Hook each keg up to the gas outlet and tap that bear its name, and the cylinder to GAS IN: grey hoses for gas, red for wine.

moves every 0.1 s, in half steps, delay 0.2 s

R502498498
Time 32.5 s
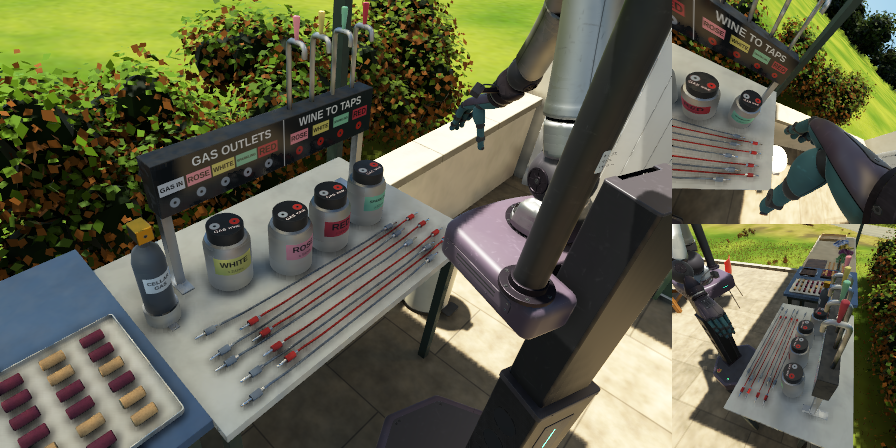C539 R597640523500600500459500591096t515488623i521606624m504606625r487607622l472604602e601522442

hold
Ri501500500r500489501l500498501
Ri502500500m501500500r500458494l502476507
Rm502500500r502436467l506446496
Rm502500500r503449447l507439468
Ri501500500r502476456l504462454
Rl502488463
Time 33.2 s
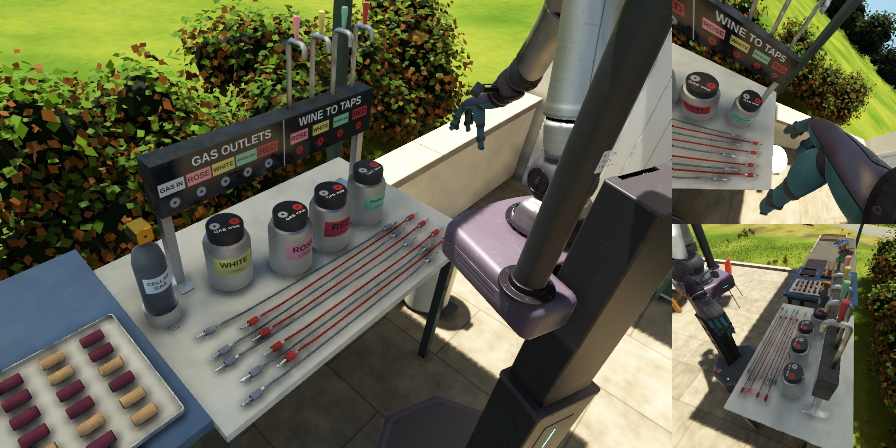C539 R597640523500600500459500591096t515488623i523605624m505606625r488563614l474578609e601522442

Rl500500483
Rt500501500i500499500m500499500r500501495l501500494
R504502496500506500500t500512501i500485501m500488500
R510508494500514500500i500485501
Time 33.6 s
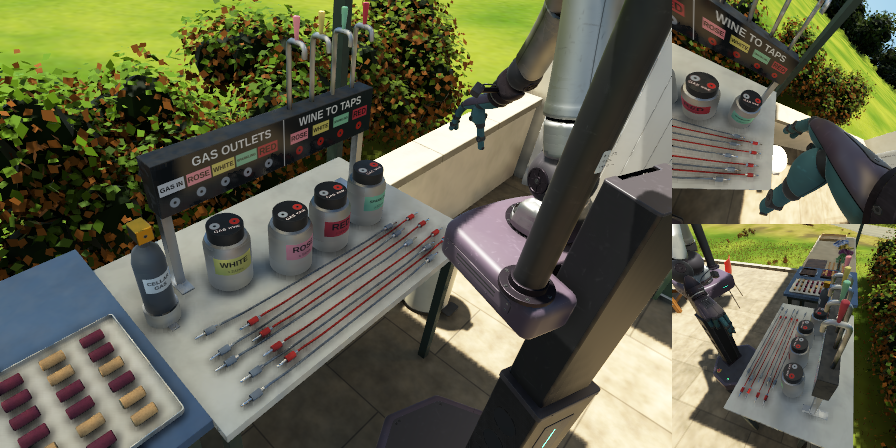C539 R597640523500600500459500591096t515488623i524605624m506606625r490539570l478539561e601522442

R514510490500526502500t500514501i500487500m500488500
R518512488500536502500t500512500i500489500m500488500
R520512486500544502500t500513500i500488500m500488500
R522512486500548500500t500513500i500488500m500488500
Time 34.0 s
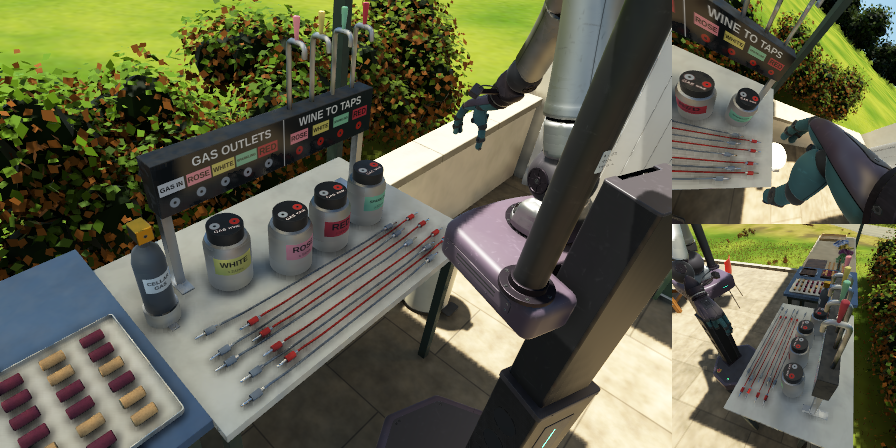C539 R599641522500600500468500595074t515502624i524589625m506593625r490540566l479539559e601522441

R522510486500548500500t500512500i500488500m500488500
R522510486500548500500t500510500i500488500m500488500
R522510486500550500500t500509500i500489500m500488500e460502492
R522508486500550500500t500509500i500495500m500489500e438508492
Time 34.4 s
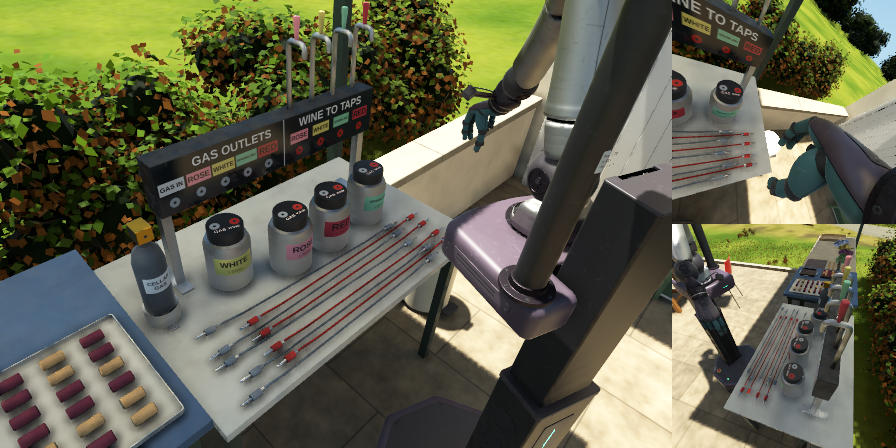C539 R601643520499600500490500600047t515516624i524576625m506579625r490540566l479539559e601521440

R522506486500550500500t500508500i500496500m500495500
R522502488500550500500t500504500m500496500
R522500488502550502500t500500499
R522498488502550500500t500506498i500496499m500495498r500500499l500500499
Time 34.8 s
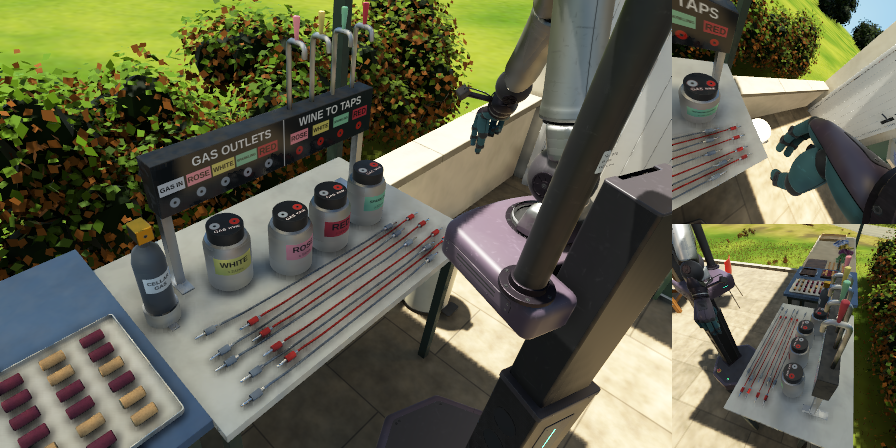C539 R605644518499600500518500598025t515526625i524566626m506566626r490540566l479539559e594522439

R522498490502550500500t500502500i500500499m500499500r500499500l500501500
R522496490500550500500i500501500m500501500r500499500
R522494490500550500500r500500501l500500501
R522494490500548502500r500501500
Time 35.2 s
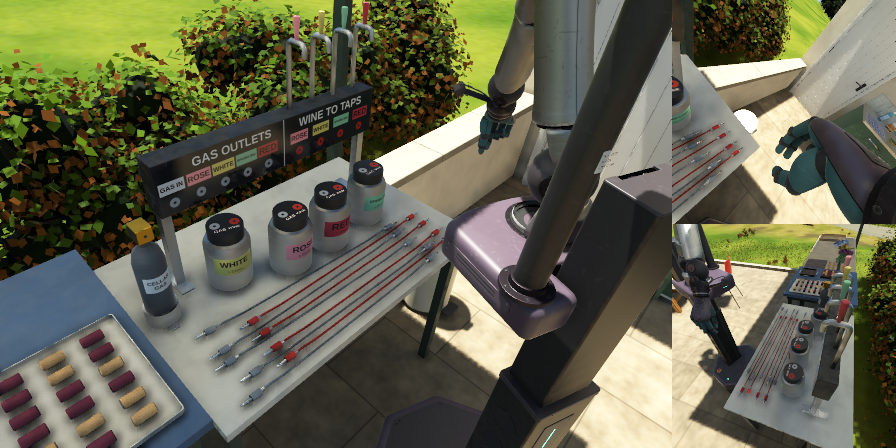C539 R609644517498600501549500587017t515531624i524563625m506563625r490540566l479539559e584524437

R520492490500548500500
R520492492500548500500
R520490492500550500500
R520488492500550500500
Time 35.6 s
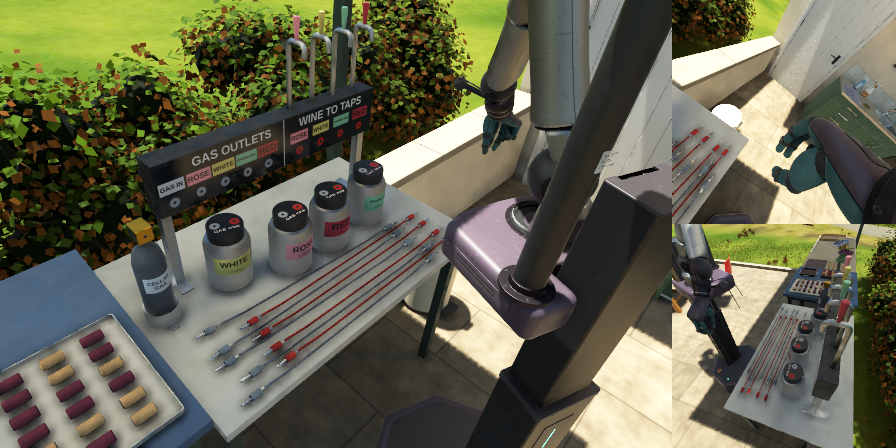C539 R611643515498600502569500573020t515530624i524565625m506565625r490540566l478539560e583524437

R520488492500550500500
R518488490500548500500
R520488490500548500500
R520486492502550502500
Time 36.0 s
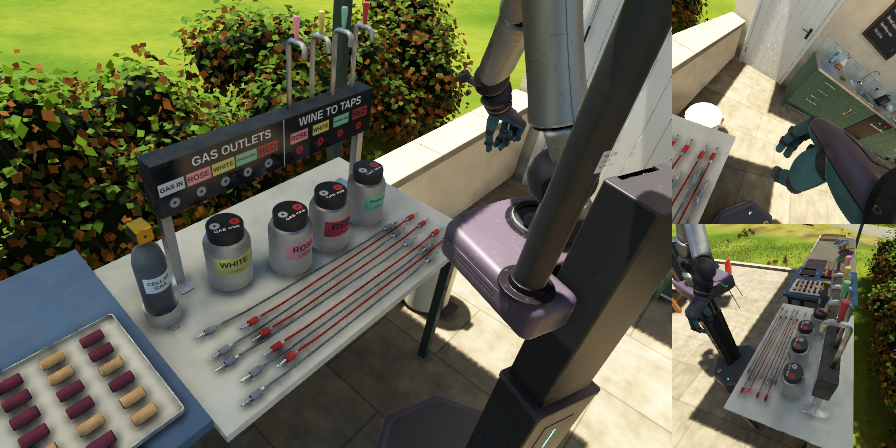C539 R614642514499600503586500550020t515530624i524565625m506565625r490541566l478539560e580525437

R520486492502550500500
R520486492500550500500
R520486492500548500500
R520486492500548500500
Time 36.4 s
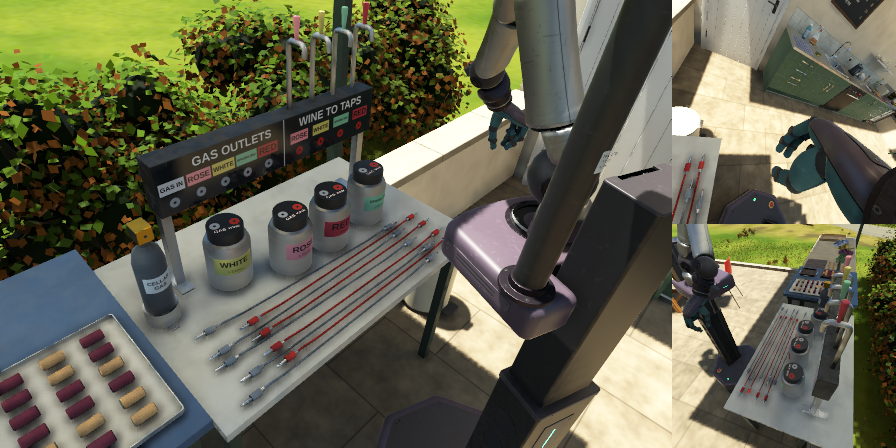C539 R617639513499600504597500524020t515530624i524565625m506565625r490541566l478539560e578527439

R520486492500550500500
R520486492500550500500
R520486492500550500500e496510528
R520488492500548500500e498510528
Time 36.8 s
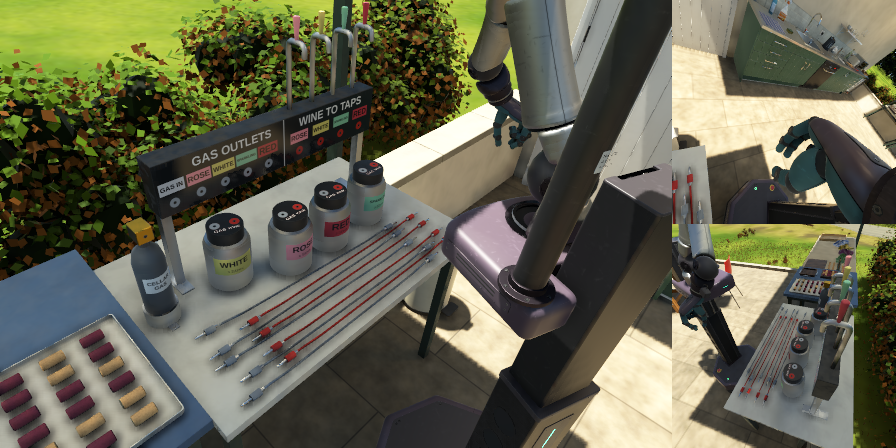C539 R620637512500600504600500496020t515530624i524565625m506565625r490541566l478539560e576529443

R520488490502548500500e496512530
R522488490502550500500
R520488490500550500500
R520488492500550502500
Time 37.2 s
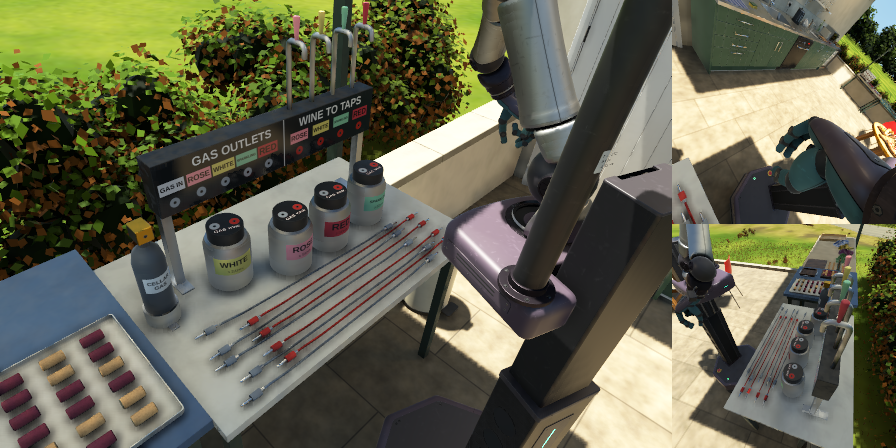C539 R623635511502600504595500468020t515530624i524565625m506565625r490541566l478539560e575531447

R520488492500548502500
R520488492500548500500
R520490492500548500500
R518490492500550500500
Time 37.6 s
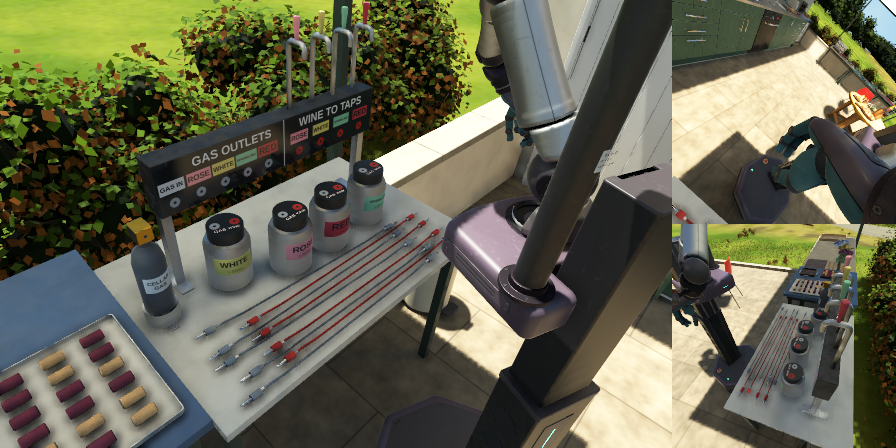C539 R626633510503600504582500443020t515530624i524565625m506565625r490541566l478539560e574533453

R518492492500550500500
R516492492500548500500
R514494492500544500500
R510496494500538500500
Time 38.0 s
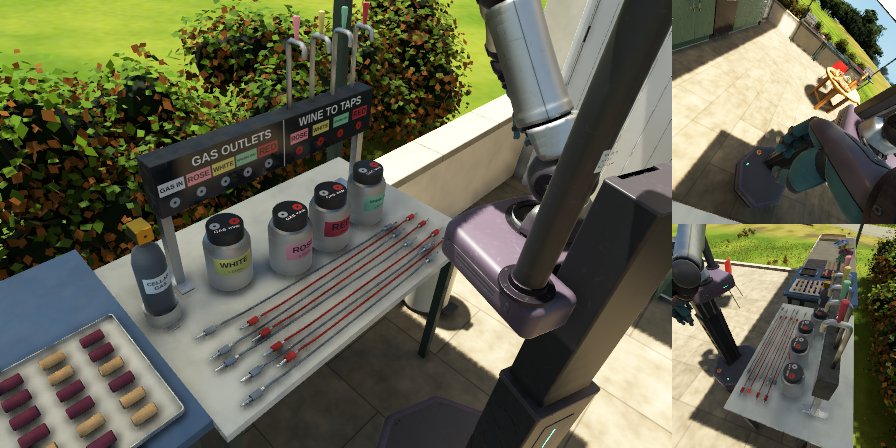C539 R629632508504600503560500420020t515530624i524565625m506565625r490541566l478539560e574537460

R508496496500528500500
hold
hold
hold
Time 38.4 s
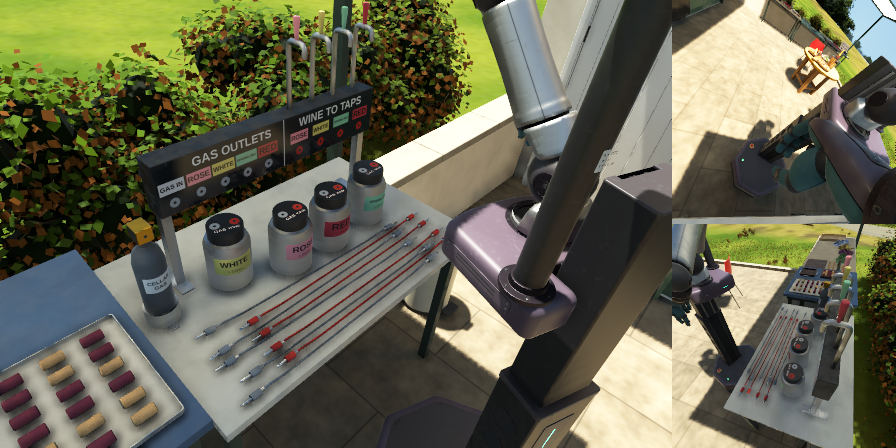C539 R631631508505600502544500410020t515530624i524565625m506565625r490541566l478539560e574539463

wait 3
R504500496
hold
hold
R502498498
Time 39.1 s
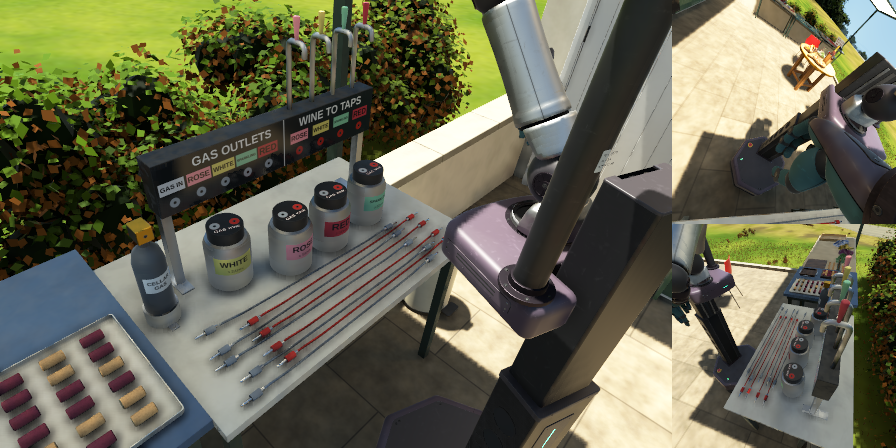C539 R631631508505600502541500409020t515530624i524565625m506565625r490541566l478539560e574539464

hold
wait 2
B504501505
B514502518
B526505534
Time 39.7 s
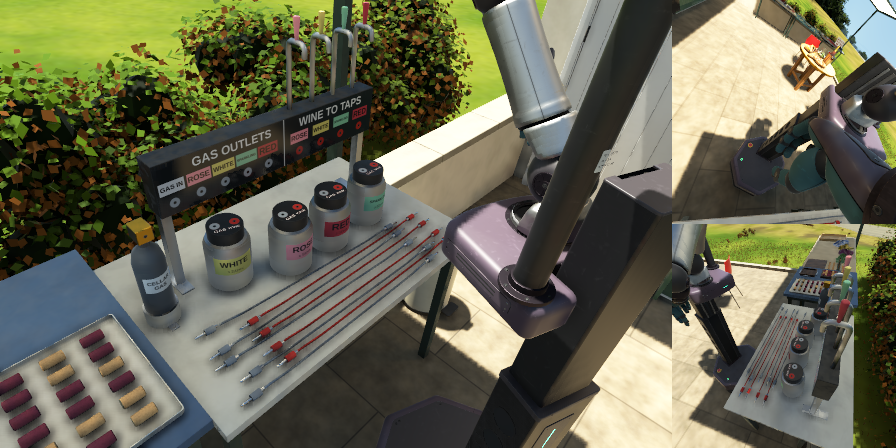C539 R631631508505600502541500409020t515530624i524565625m506565625r490541566l478539560e574539464

B538507549
B546509560
B550511565
B550511565
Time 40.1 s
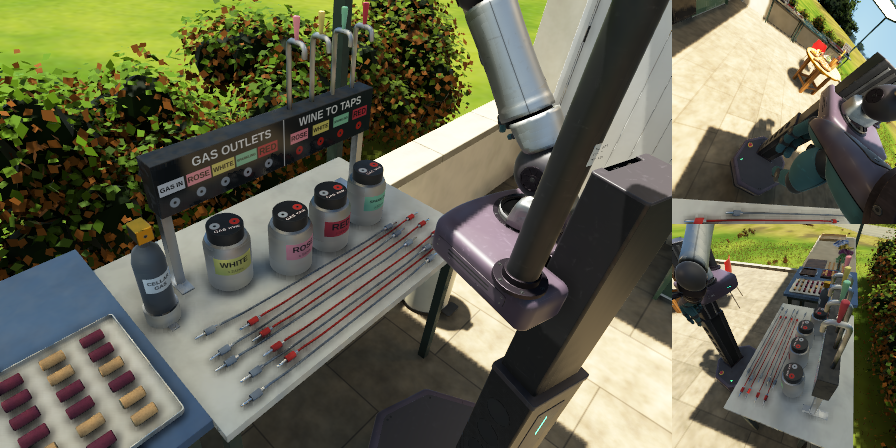C539 R616631517504600503549500413020t515530624i524565625m506565625r490541566l478539560e563539468

B546510560
B538508551
B527506537
B515503520
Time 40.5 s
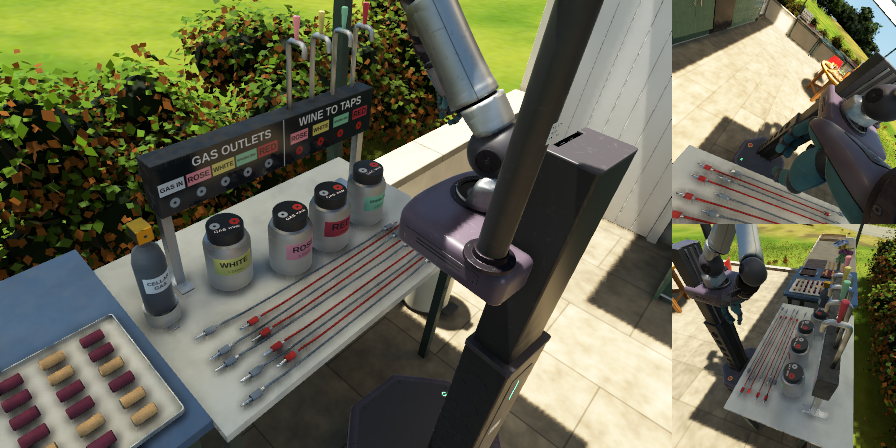C539 R580631533504600503565500424020t515530624i524565625m506565625r490541566l478539560e539539474

hold
hold
hold
hold
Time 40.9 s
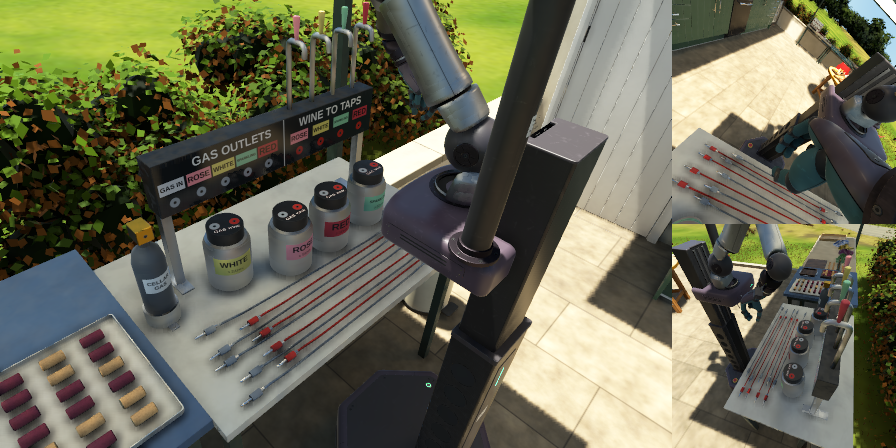C539 R567631536504600504571500429020t515530624i524565625m506565625r490541566l478539560e530538474

hold
hold
hold
hold
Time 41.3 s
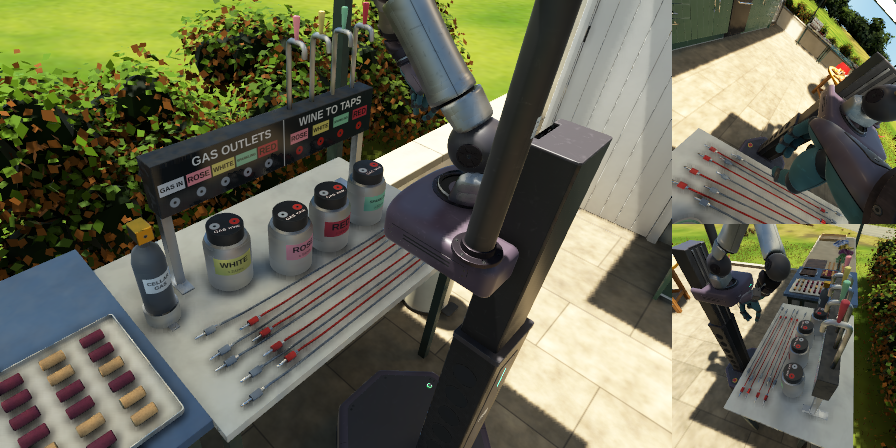C539 R567631536504600503570500429020t515530624i524565625m506565625r490541566l478539560e529539475

R502502498
R502512500e500514502
R502528500e500530500
R502544500e500546500
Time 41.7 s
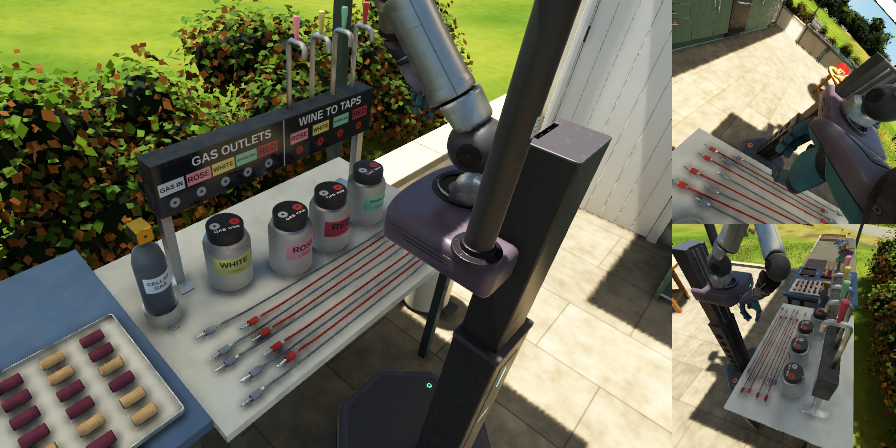C539 R567631536504600504570500429020t515530624i524565625m506565625r490541566l478539560e529539475

R502558498e498556502
R502566498e496560504
R502564498e496560504
R502558498e498558502
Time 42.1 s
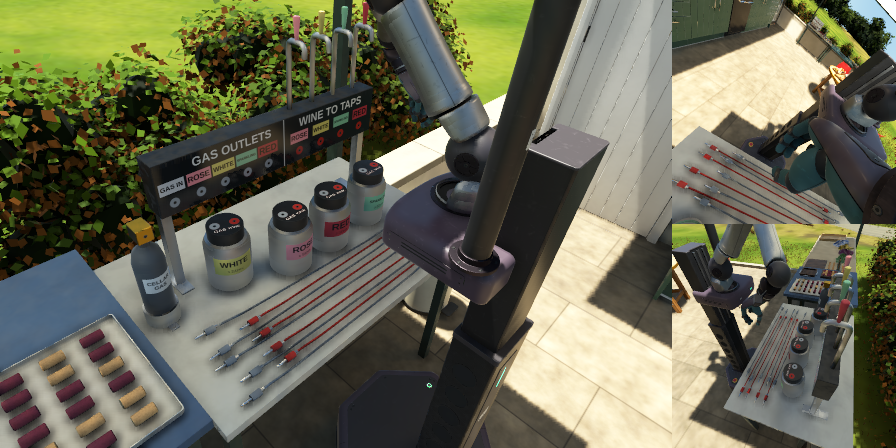C539 R567637536504600504570500429020t515530624i524565625m506565625r490541566l478539560e529545475

R504556498e498558502
R504556498e500556502
R502554500e500556502
R502552500e500554500
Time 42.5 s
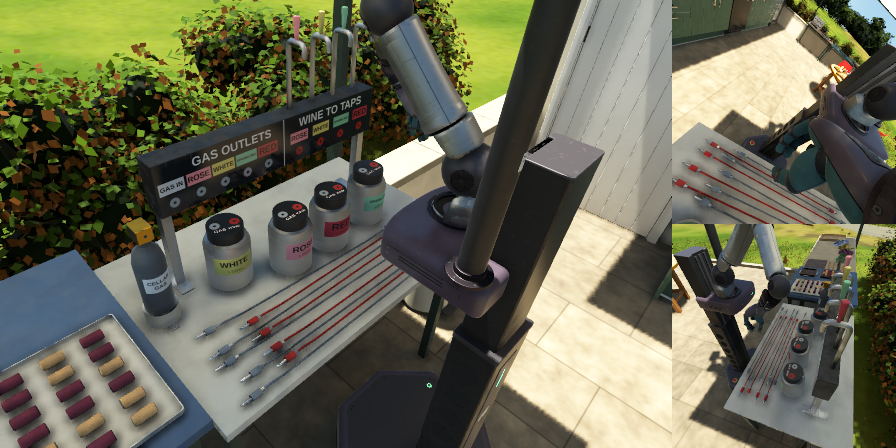C539 R567648536504600504570500429020t515530624i524565625m506565625r490541566l478539560e529555476

R502550500e500554500
R502552498e500554500
R502550498e500554500
R502542498e504550496
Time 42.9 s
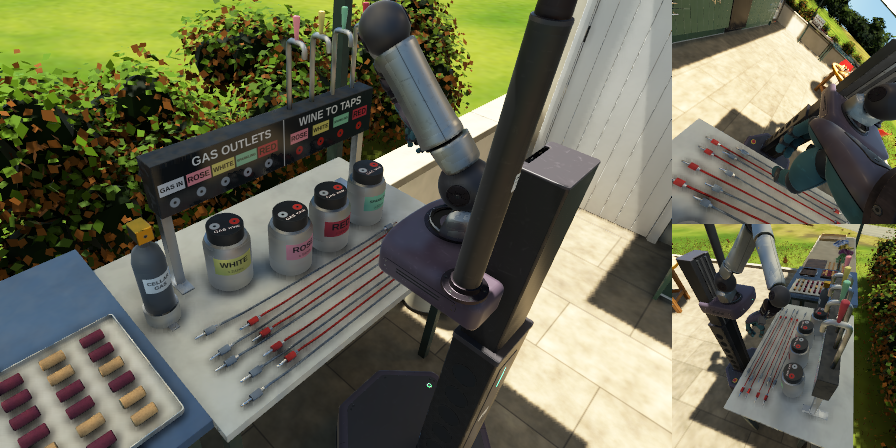C539 R567657536504600504570500429020t515530624i524565625m506565625r490541566l478539560e529564476

R502528500e504538496
hold
hold
hold
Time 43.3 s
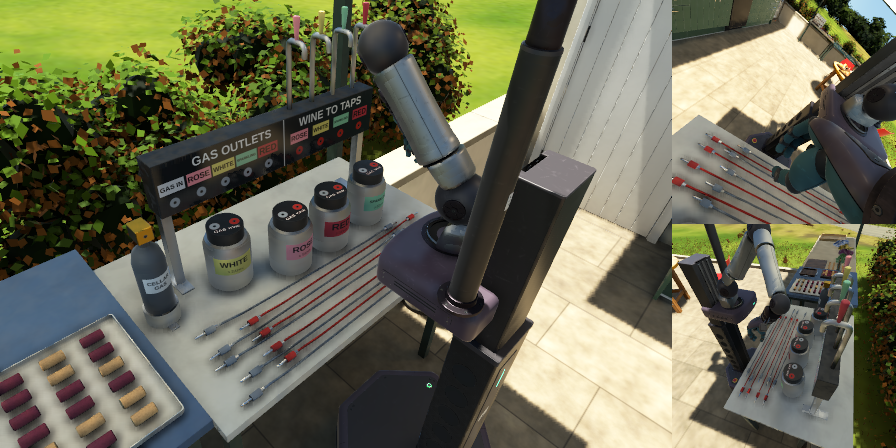C539 R567664536504600504570500429020t515530624i524565625m506565625r490541566l478539560e529572475

hold
R502526502
R500554506
R500584510502500502500
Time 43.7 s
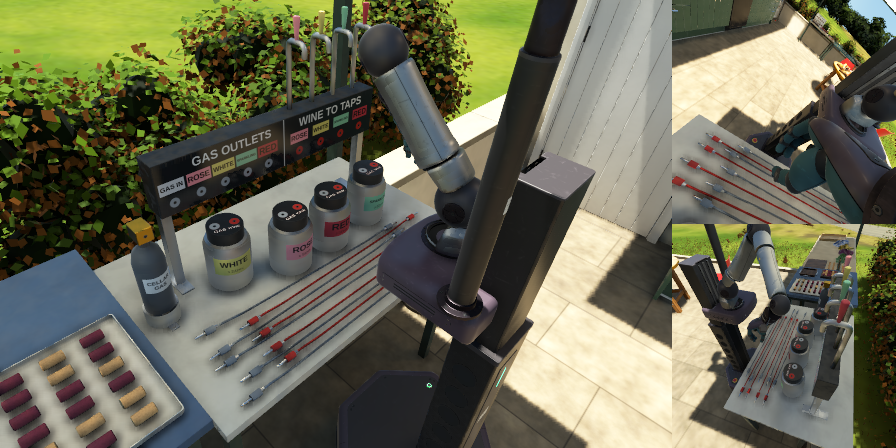C539 R567665536504600504570500429020t515530624i524565625m506565625r490541566l478539560e529573475

R500604514504500504500
R504616514506500506500
R506622516508500508500
R508626518510500510500
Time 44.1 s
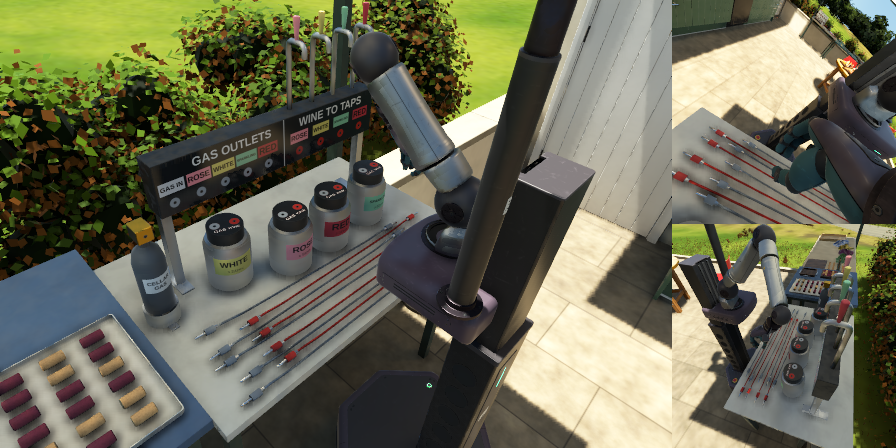C539 R567681538502600505570502429020t515530624i524565625m506565625r490541566l478539560e525580483

R508626520512500512500
R506626522512500512500
R502626522510498512500
R498626522510498510500
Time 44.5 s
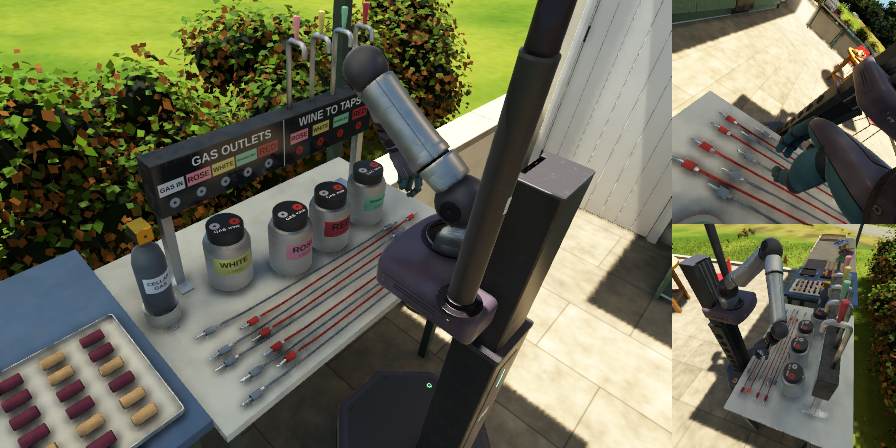C539 R567699541497599510570509429020t515530624i524565625m506565625r490541566l478539560e523587490

R496624520508500508500
R496622516508500506500
R498618512506500506500
R498606508
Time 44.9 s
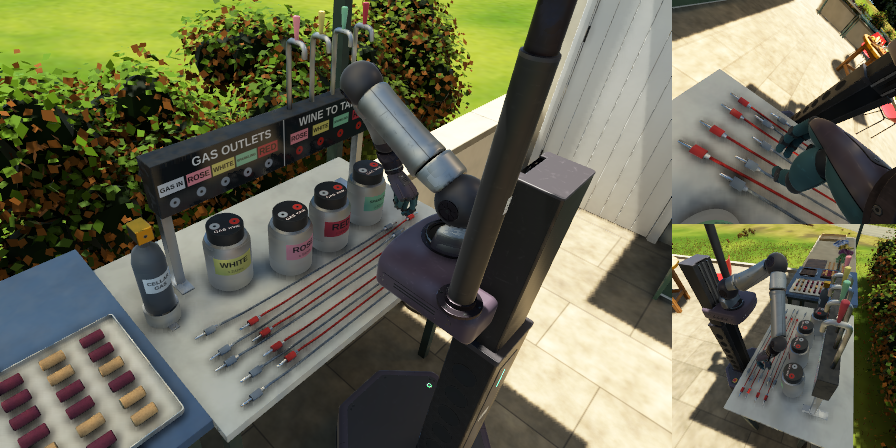C539 R566723546492599515570516430020t515530624i524565625m506565625r490541566l478539560e522602502

R500588504
R500558500502500502500
hold
hold
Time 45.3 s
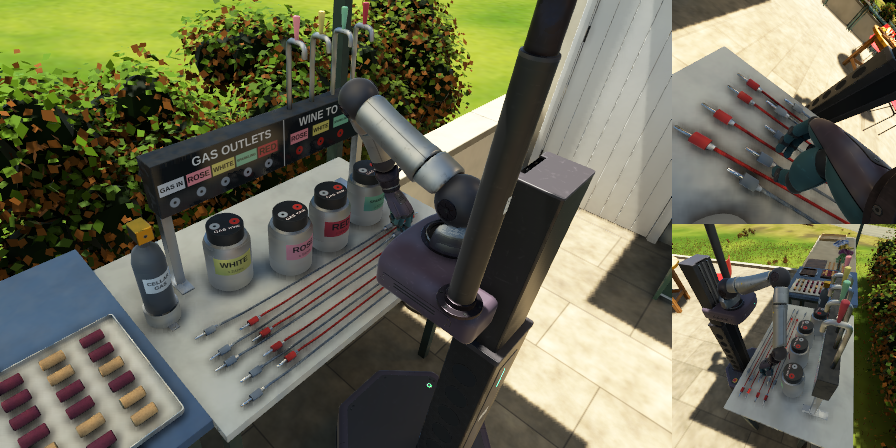C539 R566738547490598516570518431020t515530624i524565625m506565625r490541566l478539560e522614508

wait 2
R500500500
R500504500
R502508500500502500500
R502512498500504500500
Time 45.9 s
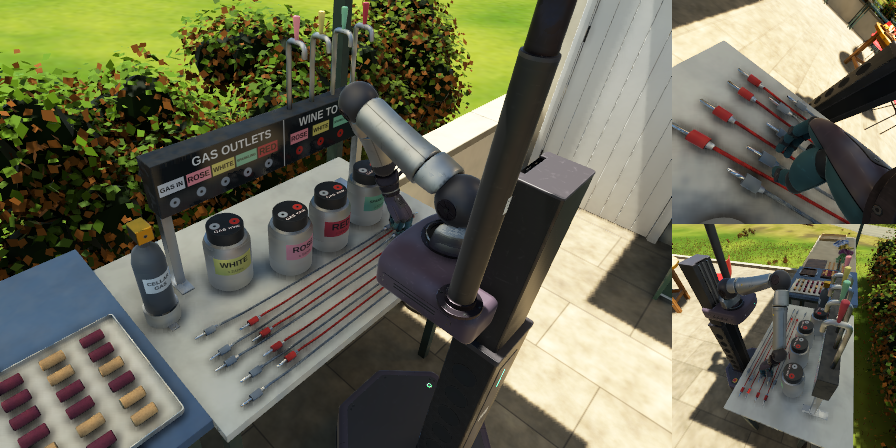C539 R566740547490598517569519431020t515530624i524565625m506565625r490541566l478539560e522614509

R502514498
R502514500500504500500
R500514500
R500514500
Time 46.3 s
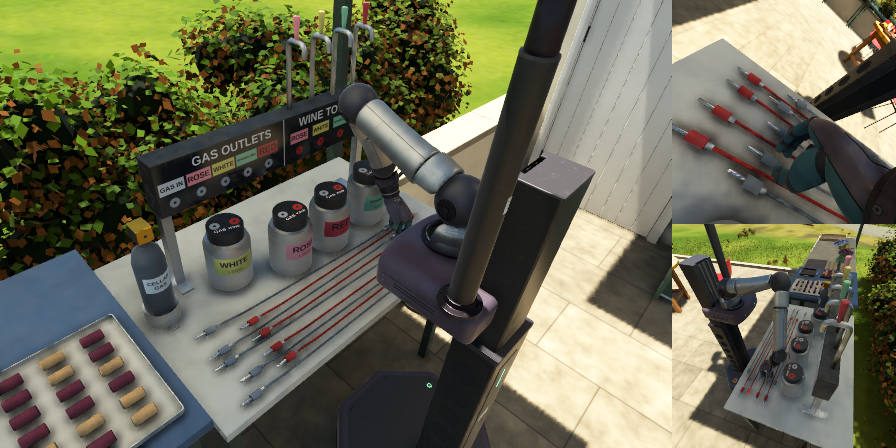C539 R566742547490598517568519430020t515530624i524565625m506565625r490541566l478539560e522616509

R500514500
R500514500
R500514502
R500514500
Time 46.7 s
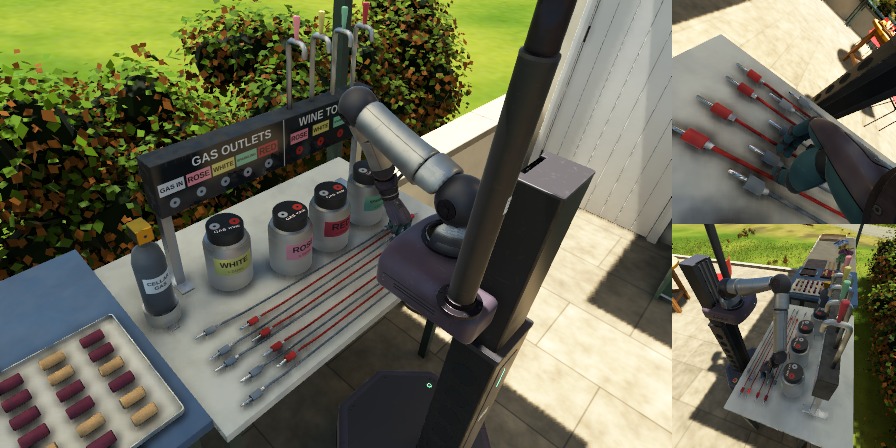C539 R566744547491598517568519429020t515530624i524565625m506565625r490541566l478539560e522619510

R500514500
R500514500
R502514500
R500498500
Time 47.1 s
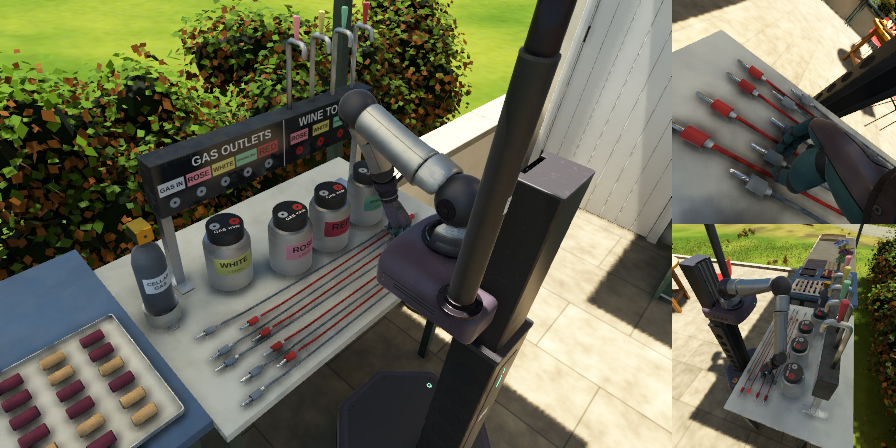C539 R566746547491598517568519429020t515530624i524565625m506565625r490541566l478539560e522620511

R500498500
Rm501501501
hold
hold
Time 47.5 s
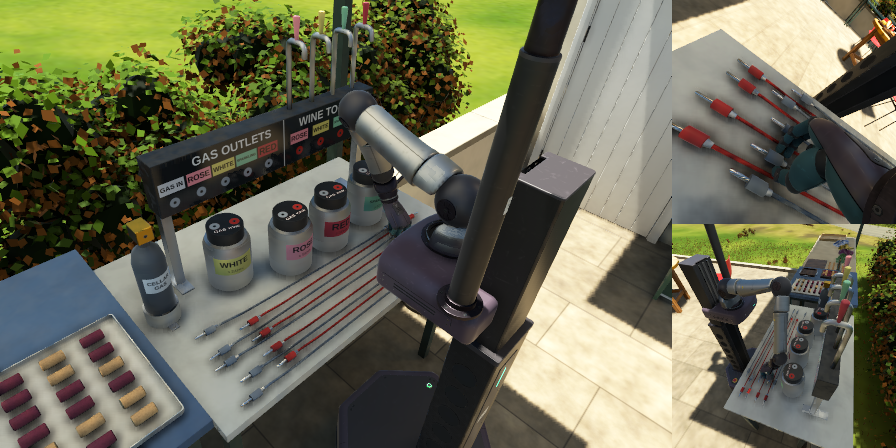C539 R566747547491598517568518429020t515530624i524564625m506564625r490541566l478539560e522621511

hold
R502502502502500500500t500505500i500496500m500495500
R504504504i500495500
Rt500505500i500495500m500495500
Rt500499500i500500499m500495500
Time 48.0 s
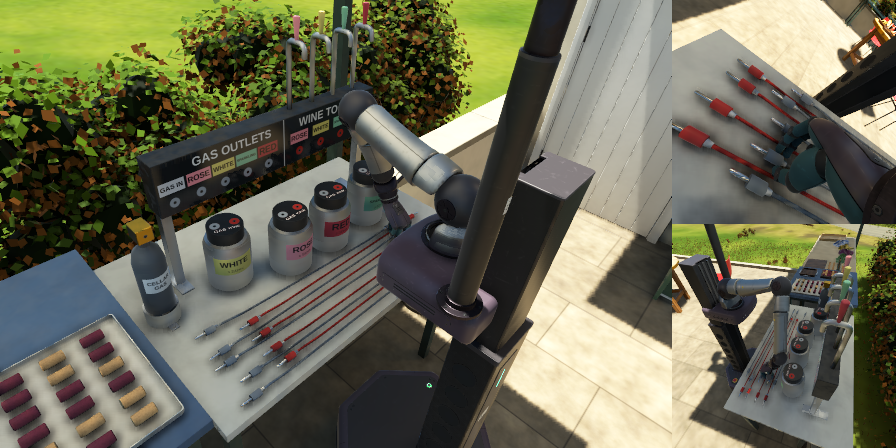C539 R566747547491598517568519429016t515532624i524563625m507563625r490541566l478539560e522620511

R502504502i500501500m500495500
Rt501502500i500499500m500499500
Rt501510497i499495499m500497498r500500499l500500499
Rt502518495i499492498m499495497r500500497l501500497
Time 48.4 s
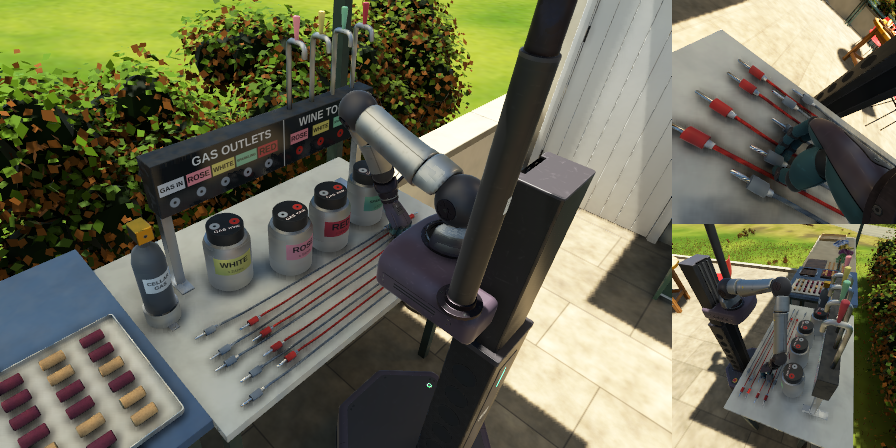C539 R566747548491598517568519429014t515531625i524561625m507557626r490541566l478539560e523621511

Rt502523492i498489497m499491496
Rr500500497l501501497
Rr500500497l501501497
hold
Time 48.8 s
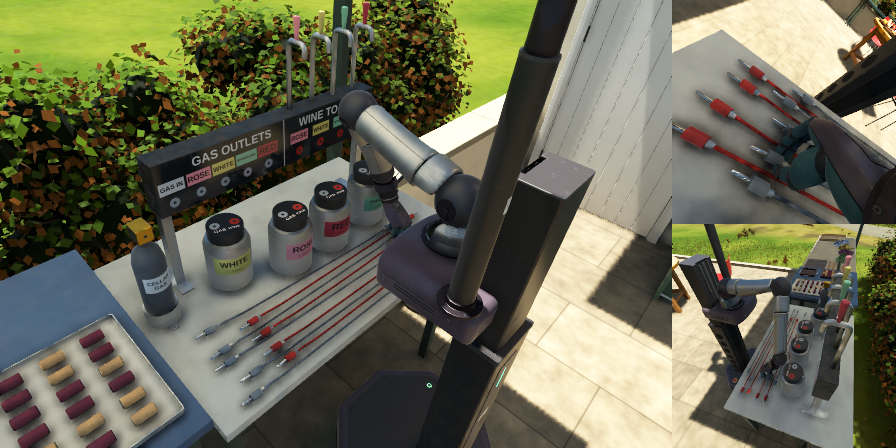C539 R566747548491598518568519429010t514534624i523560626m506558625r490540564l479539557e523621511

R500500500t503524491i499488496m500490495r500500497l500500498
R500476498500502502500t504527489i498486495m499488494r500500497l500500498
R500446494498504504500t504528489l500500498
R500412484492510510500r500501497l500501498
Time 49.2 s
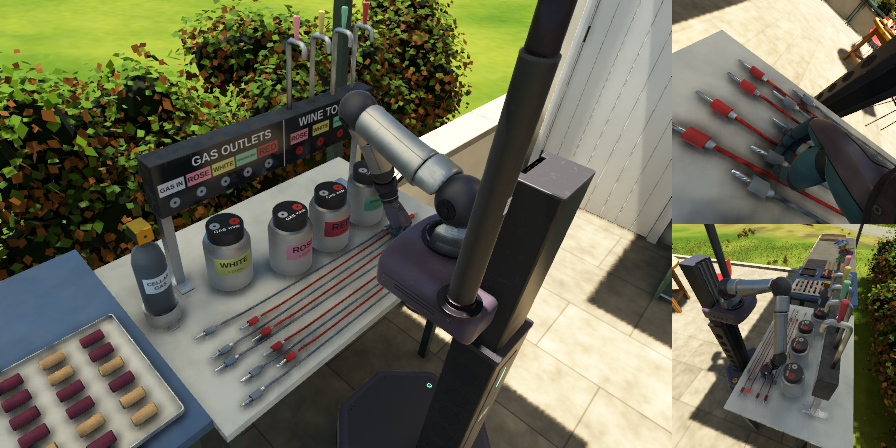C539 R566747548491598518568519429010t514534624i524560626m507557625r490540560l479540554e523621511

R498392472486514516500
R494388462480520522500
R490392452476522528500t504528488i498485494r500501499l500501499
R486402446476524532500
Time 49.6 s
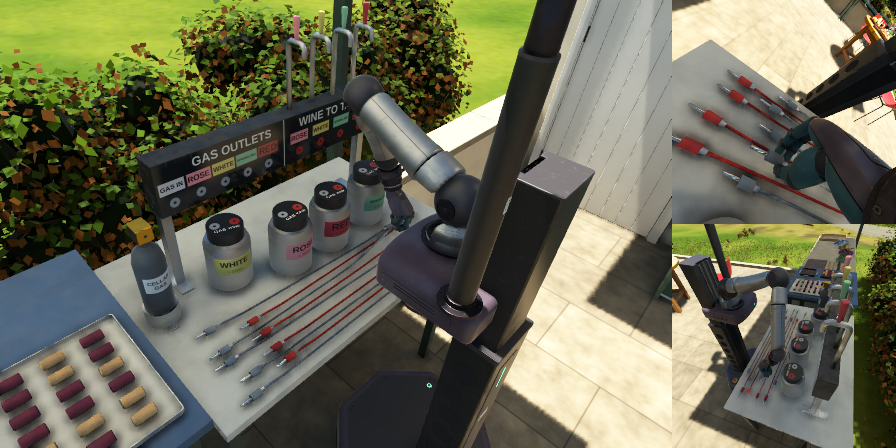C539 R566733545486598514562519424010t514534624i523560626m505558625r490541557l479541552e525610509

R482412446476526532500
R476420448476526534500r499501499
R472426452476526534500
R468430458478524536500
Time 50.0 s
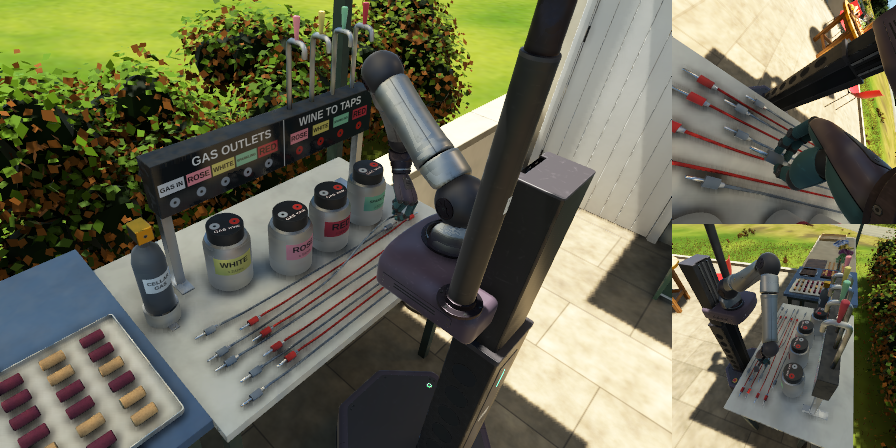C539 R562717536471596504548518414009t514534624i524560626m505558625r490542556l478542551e534595507

R464432464480524538500
R460432472482524538500
R456434476482526538500
R452434480484526540500
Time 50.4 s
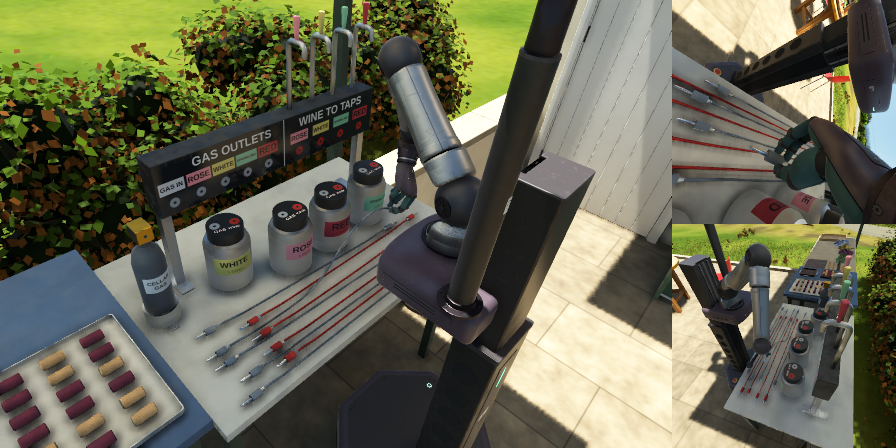C539 R556705529452588498531515406009t514534624i524560626m505558625r490542556l478542551e543587506

R450436484486526540500
R448438488488524540500
R446440490490524540500
R444444494490524542500
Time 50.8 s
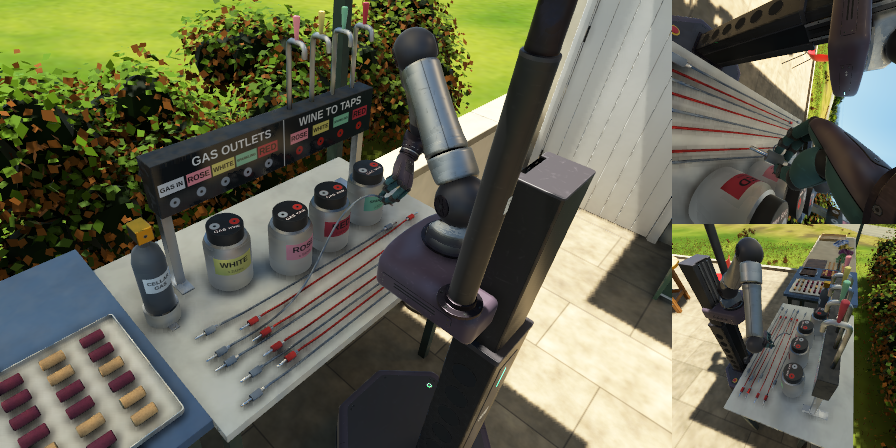C539 R547694526434575500514512402009t514534624i524560626m505558625r490542556l478542551e551581505

R442448494492524542500
R440452496492524542500
R438456496494526542500
R434464496496526542500
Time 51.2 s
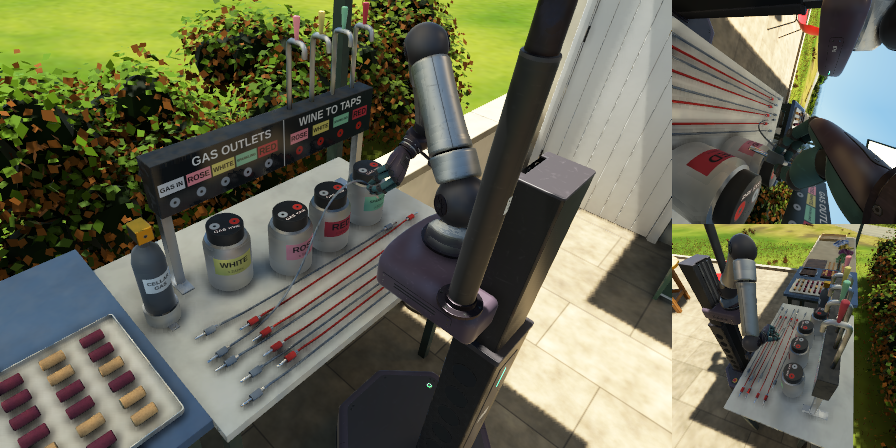C539 R537684526419559506498508400009t514534624i524560626m505558625r490542556l478542551e556578504

R432470500498526542500
R430480504500524542500
R426490508502524542500
R422506516502524542500
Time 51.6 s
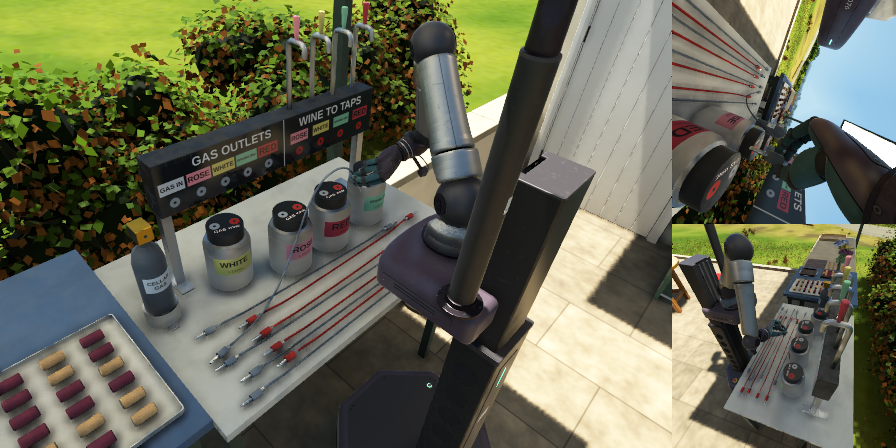C539 R524677526409536519480503402009t513534624i524560626m505558625r490542556l478542551e560578505

R418520524504522540500
R424534534504518534500
R436540538504512524500
R458532530502506514500
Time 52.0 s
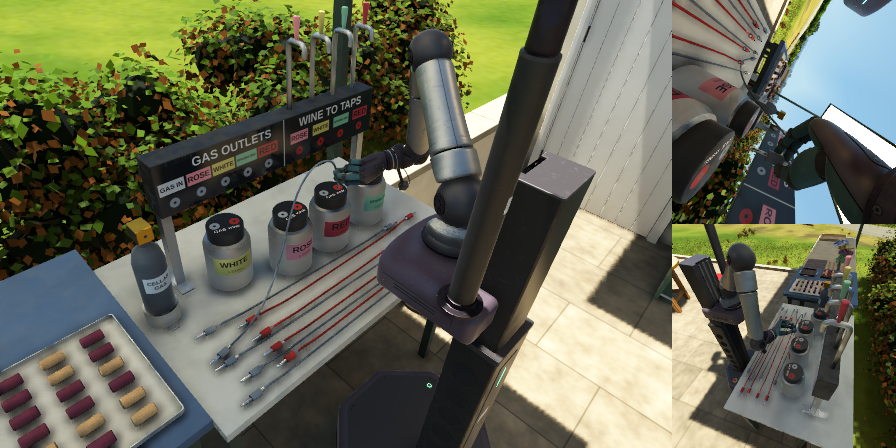C539 R512678530406517530469499405009t513534624i524560626m505558625r490542556l478542551e560583510

hold
hold
hold
hold
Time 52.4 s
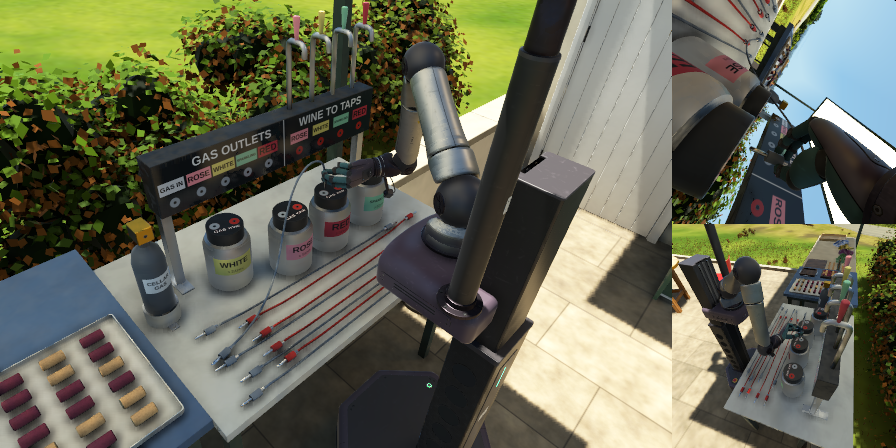C539 R505683535406509534466497406009t513534624i524560626m505558625r490542556l478542551e559592516

hold
hold
hold
R498506500492500504500
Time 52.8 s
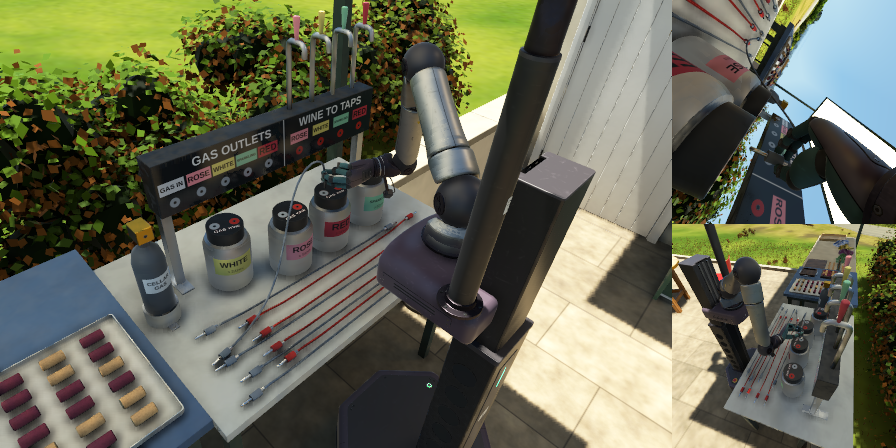C539 R505683535406509534466497406009t513534624i524560626m505558625r490542556l478542551e559592517

R496512500486500506500
R496516502486500506500
R498518500e494526514
R500518498
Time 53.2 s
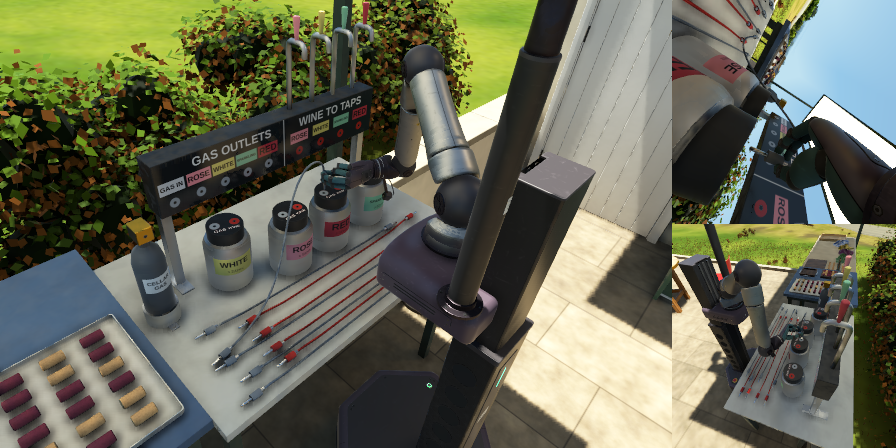C539 R504684535406508533466492406009t513534624i524560626m505558625r490542556l478542551e559594518

R500516498
R500510498
hold
R502502498
